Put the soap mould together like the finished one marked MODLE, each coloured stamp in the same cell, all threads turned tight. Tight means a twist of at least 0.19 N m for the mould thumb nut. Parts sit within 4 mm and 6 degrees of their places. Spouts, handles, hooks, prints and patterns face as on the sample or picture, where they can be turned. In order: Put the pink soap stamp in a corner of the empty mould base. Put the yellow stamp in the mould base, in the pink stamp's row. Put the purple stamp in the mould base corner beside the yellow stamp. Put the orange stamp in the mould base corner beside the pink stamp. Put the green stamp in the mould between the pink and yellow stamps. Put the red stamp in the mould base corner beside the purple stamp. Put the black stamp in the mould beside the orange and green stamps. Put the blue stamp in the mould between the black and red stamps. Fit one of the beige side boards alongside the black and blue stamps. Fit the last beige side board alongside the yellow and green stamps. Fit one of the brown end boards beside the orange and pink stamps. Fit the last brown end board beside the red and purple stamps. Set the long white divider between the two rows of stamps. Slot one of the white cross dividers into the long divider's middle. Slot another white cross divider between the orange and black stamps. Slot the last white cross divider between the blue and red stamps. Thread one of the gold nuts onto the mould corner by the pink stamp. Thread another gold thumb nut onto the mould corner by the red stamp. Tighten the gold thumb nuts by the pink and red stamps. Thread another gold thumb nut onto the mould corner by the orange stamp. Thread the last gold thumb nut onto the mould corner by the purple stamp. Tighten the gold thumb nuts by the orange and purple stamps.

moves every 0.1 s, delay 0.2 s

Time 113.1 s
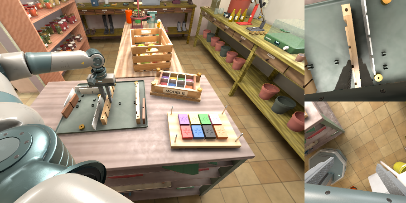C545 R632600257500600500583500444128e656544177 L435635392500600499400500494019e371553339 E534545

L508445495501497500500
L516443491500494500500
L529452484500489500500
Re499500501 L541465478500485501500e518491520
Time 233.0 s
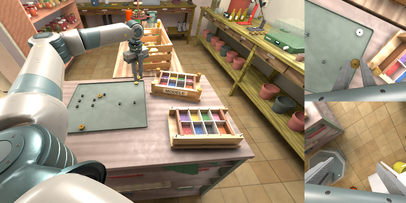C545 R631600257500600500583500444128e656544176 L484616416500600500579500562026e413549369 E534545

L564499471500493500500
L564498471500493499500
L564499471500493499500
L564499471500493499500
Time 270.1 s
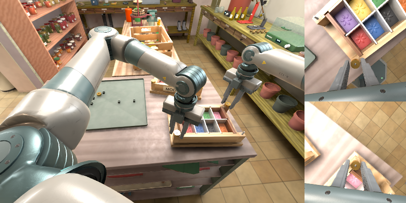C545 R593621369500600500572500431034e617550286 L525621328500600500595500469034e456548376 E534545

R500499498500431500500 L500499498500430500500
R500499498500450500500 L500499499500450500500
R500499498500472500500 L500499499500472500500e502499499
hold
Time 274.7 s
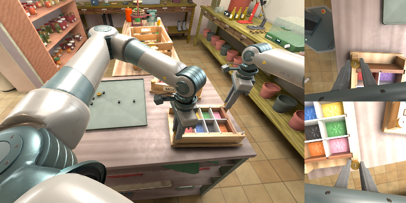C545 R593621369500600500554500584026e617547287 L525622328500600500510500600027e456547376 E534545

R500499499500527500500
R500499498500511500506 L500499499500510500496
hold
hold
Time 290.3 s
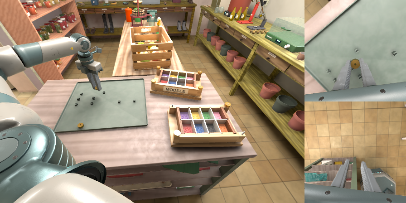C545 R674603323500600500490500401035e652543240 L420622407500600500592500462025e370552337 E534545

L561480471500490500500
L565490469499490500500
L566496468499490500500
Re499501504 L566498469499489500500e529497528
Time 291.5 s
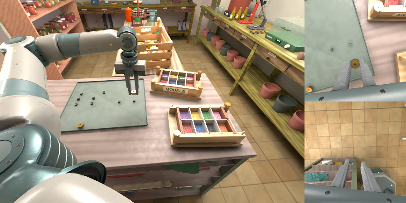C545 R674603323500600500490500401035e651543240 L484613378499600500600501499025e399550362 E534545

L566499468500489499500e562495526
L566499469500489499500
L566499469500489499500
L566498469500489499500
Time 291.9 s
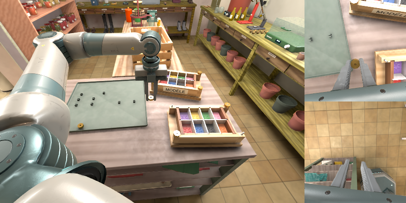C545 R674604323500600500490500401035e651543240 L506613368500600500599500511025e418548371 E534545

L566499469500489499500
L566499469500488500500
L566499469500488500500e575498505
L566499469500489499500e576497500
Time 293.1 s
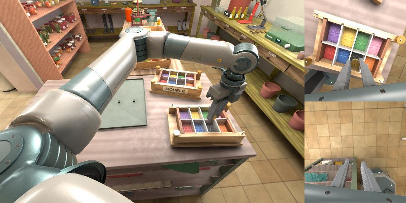C545 R674603323500600500490500401035e651543240 L569612340499600499588501547025e489546369 E534545

L554498474501491499500
L545498479500492499500
L532498485500494499500
L520499490500496499500
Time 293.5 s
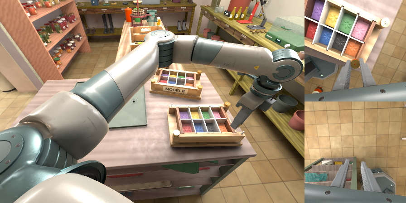C545 R673603323500600500490500401035e651543240 L588612331499600500583501556025e508546360 E534545

L510499495
hold
L500499499
hold
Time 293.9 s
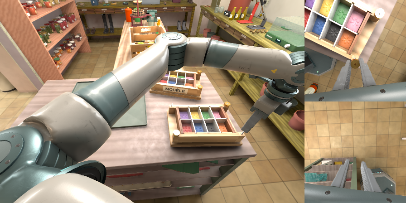C545 R673603323500600500490500401035e651543240 L594612329500600500581500559025e513546357 E534545

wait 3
L497499500
hold
L497499500
hold
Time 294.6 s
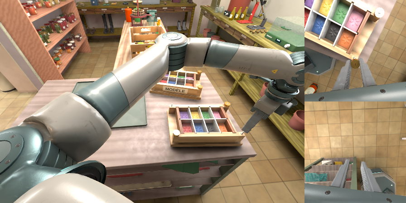C545 R673603323500600500490500401035e651543240 L593612329500600500581500559025e513546357 E534545

L498499500
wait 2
L498504500
L497508500
L497512500
L498512500
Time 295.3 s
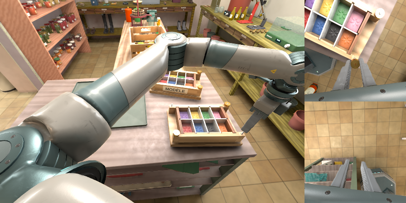C545 R673603323500600500490500401035e651543240 L593613329500600500581500559025e513547357 E534545

L498511500
L498508500
L498505499
hold
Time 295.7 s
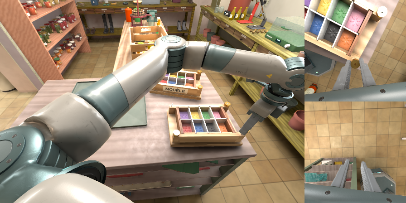C545 R673603323500600500490500401035e651543240 L593618329500600500581500559025e513549357 E534545

hold
hold
L499499500500483500506
L499499500500469500500
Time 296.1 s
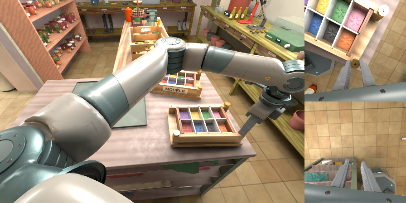C545 R673603323500600500490500401035e651543240 L593618329500600500581500559025e512550357 E534545

L499502500500470500500
L498504500500482500500
L498506500
L498506500500502500500
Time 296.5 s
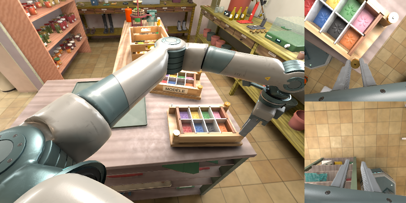C545 R673603323500600500490500401035e651543240 L593619329500600500562500578025e513550357 E534545

L498505500500522500500
L498502500500543500500
L499501500500560499500
L499501500500567499500
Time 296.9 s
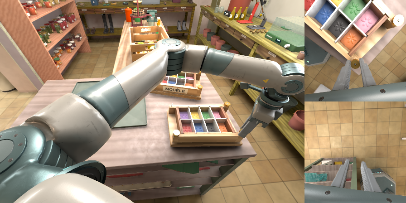C545 R673603323500600500490500401035e651543240 L593621329500600500569500573025e513551358 E534545

L499501500500569500500
L499501500500569500500
L498501500500570500500
L498501500500570500500
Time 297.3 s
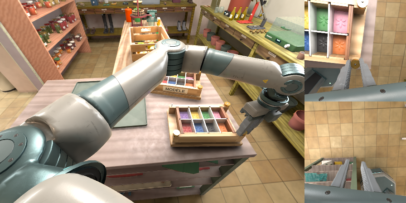C545 R673603323500600500490500401035e651543240 L593621329500600500600500508025e513551357 E534545

L498501500500570500500
L498501500500570500500
L498501500500570500500
L498501500500570500500
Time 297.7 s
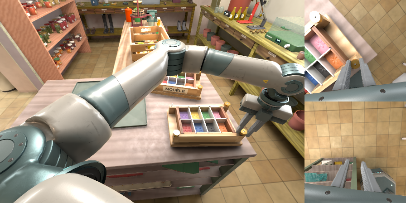C545 R673603323500600500490500401035e651543240 L593621329500600500576500435025e513551358 E534545

L498501500500570500500
L498501500500570500500
L498501500500570500500
L498501500500569500500
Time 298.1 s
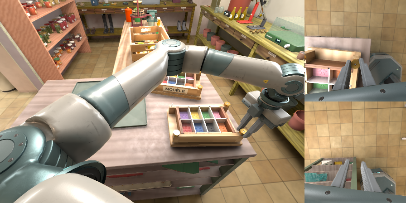C545 R673603323500600500490500401035e651543240 L593621329500600500507500400025e513551358 E534545

L498501500500569500500
L498501500500570500500
L498501500500570500500
L498501500500570500500
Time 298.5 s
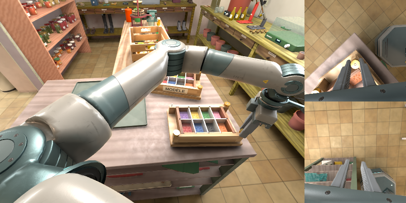C545 R673603323500600500490500401035e651543240 L593621329500600500435500424025e513551358 E534545

L498501500500570500500
L498501500500570500500
L498501500500570500500
L498501500500570500500
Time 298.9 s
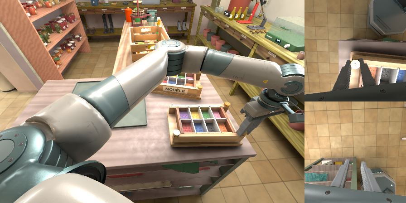C545 R673603323500600500490500401035e651543240 L593621329500600500400500503025e513552358 E534545

L498501500500570500500
L498501500500570500500
L498501500500569500500
L498501500500569500500
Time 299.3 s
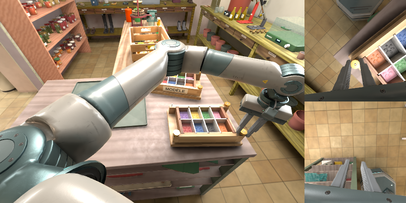C545 R673603323500600500490500401035e651543240 L593621329500600500432500573025e513552358 E534545

L498501500500570500500
L498501500500566500500
L498501500500548500500
L498501500500527500500
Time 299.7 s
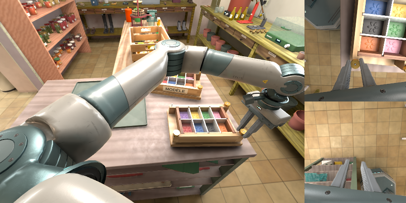C545 R673603323500600500490500401035e651543240 L593621329500600500502500600025e512552358 E534545

hold
hold
hold
hold
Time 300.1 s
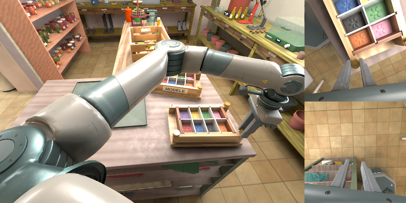C545 R673603323500600500490500401035e651543240 L593621329500600500525500597025e512552358 E534545

L498501500500500500510
L498501500500500500509
hold
hold
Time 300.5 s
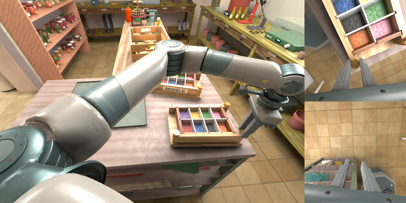C545 R673603323500600500490500401035e651543240 L593621329500600500525500597035e512552358 E534545

L498495499500499500500
L496489500500498500500
L487482502500495500500
L473478505500492500500
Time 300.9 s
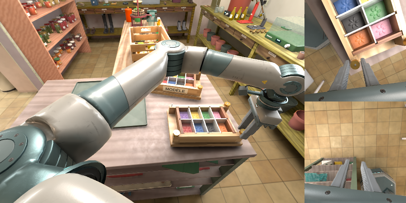C545 R673603323500600500490500401035e651543240 L592620329500600500525500597034e512551358 E534545

L456479508500487500500
L441485510500483500500
L432491512500481500500e441492529
L427496512500479500500e436496528
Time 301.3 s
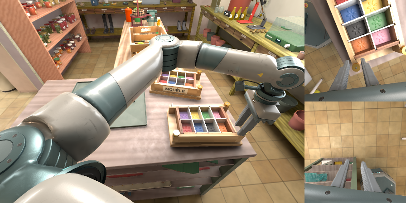C545 R673603323499600500490500401035e651543240 L584615331500600500515500599034e502548364 E534545

L426498512500479500509
L425499512499478501500
L425500512499478501500
L424500513499478501500
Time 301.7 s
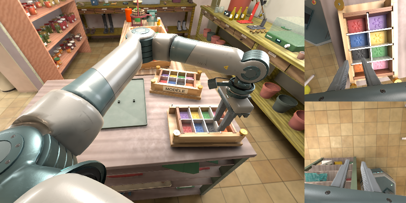C545 R673603323500600500490500401035e651543240 L561614335501600501492499600043e481546372 E534545

L425500513500478501500
L425500513500477501500e425500506
L425500512499477501500e423498501
L425499512499477501500
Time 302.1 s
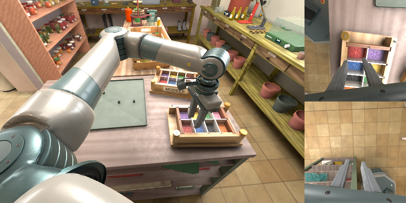C545 R674604323500600500490500401035e651543240 L537614339501600501467500594043e457547376 E534545

L425499513499478501500
L425499513500478501500
L426500513500478501500
L426500512500478501500
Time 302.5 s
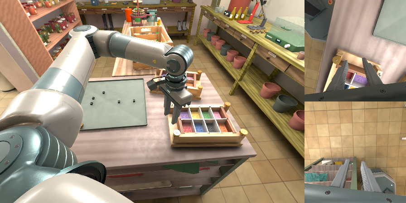C545 R674603323500600500490500401035e651543240 L513613343501600500444500583043e430547374 E534545

L426499512500478501500e418504468
L426499512500478501500e418502460
L426499511500477501500e421503455
L426501510500477501500e424506449
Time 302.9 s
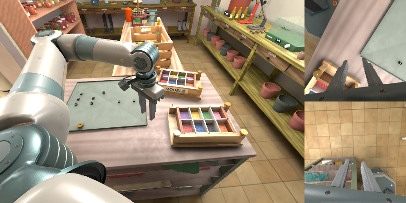C545 R674604323500600500490500401035e651543240 L489614348501600500425500566043e402549363 E534545

L427499508500478500500e429505442
L426499505500478501500
L426499502500478501500
L426499499500478501500
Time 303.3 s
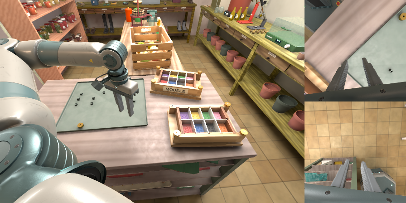C545 R674603323500600500490500401035e651543240 L464614351501600500411501545043e376550344 E534545

L426499497500478501500
L426499496500478501500
L426500495500478501500e462507425
L426503496500479501500e469507427
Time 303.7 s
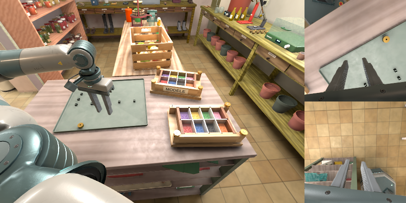C545 R674603323500600500490500401035e652544240 L440614352500600500402500521043e358552320 E534545

L434512496501481500500e477507434
L446526497501484501500e484505448
L463538497500489501500e491503467
L480543498500493501500e496503484
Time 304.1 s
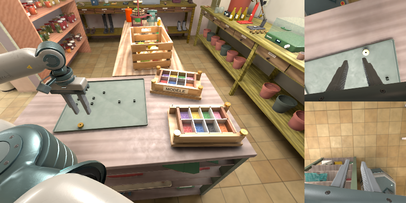C545 R674603323500600500490500401035e652543241 L415617351501600500400501495043e349554297 E534545

L492539499
L498529499
L500518499
L500508498
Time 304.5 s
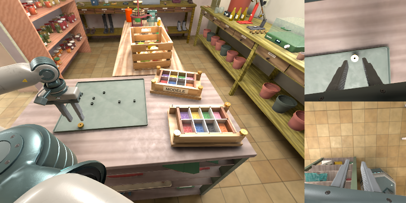C545 R674604323500600500490500401035e652544241 L410630350500600500401500489043e348555292 E534545

hold
hold
hold
hold
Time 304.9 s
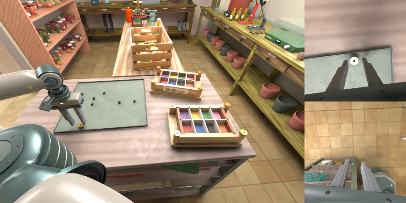C545 R674604323500600500490500401035e652544241 L410634350500600500401500489043e348555293 E534545

hold
L501499499
L502499499
hold
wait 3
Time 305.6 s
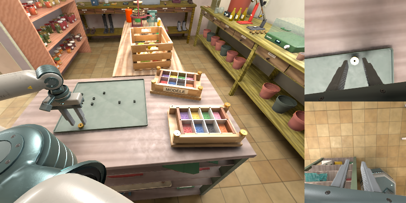C545 R674604323500600500490500401035e652544241 L410634350500600500401500489043e348555293 E534545

L501502499
L501506499
L501512499
L501515498
L501514498
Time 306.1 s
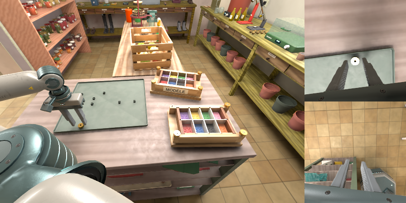C545 R674604323500600500490500401035e652544241 L410636350500600500401500489043e348555294 E534545

L500511498
L500506499
hold
hold
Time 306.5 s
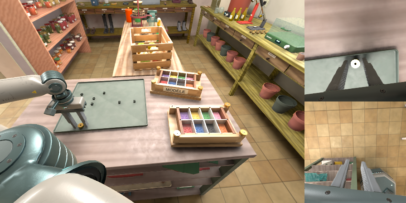C545 R674604323500600500490500401035e652544241 L410640350500600500401500489043e349555295 E534545

L500499499500500500460
L500499499500500500460
L500499499500500500465
hold
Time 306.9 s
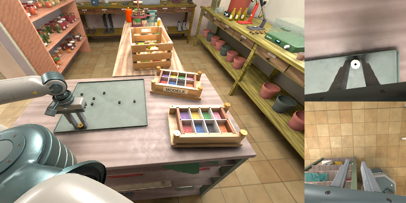C545 R674604323500600500490500401035e652544241 L411640350500600500401500489023e349555295 E534545

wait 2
L500492499
L500484499e499502498
L500467499e499504496
L501454499500499500500
L508445500500496500500
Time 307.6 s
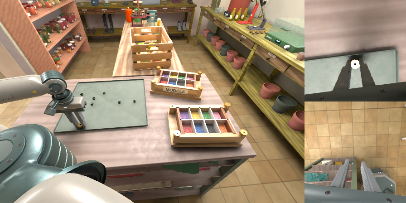C545 R674603323500600500490500401035e652544241 L410635350500600500401500489023e348555294 E534545

L516447501500492500500
L526457503500487500500
L534469504500483500500
L542480505500479500500
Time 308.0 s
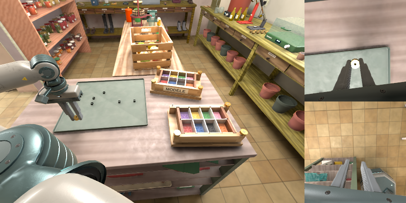C545 R674603323500600500490500401035e652543241 L415618351500600500402500482023e349554297 E534545

L548487506500477500500
L554492507500476500500
L558495508500476499500
L558498508500475499500
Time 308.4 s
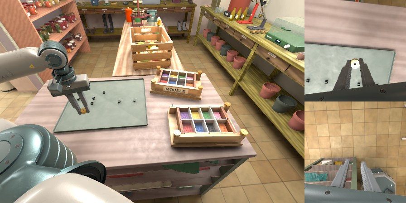C545 R674603323500600500490500401035e652543241 L427613353499600500408500461023e355552313 E534545

L556499507500475499500
L554499506500475499500
L553498506500475499500
L553498507500475499500e545496550
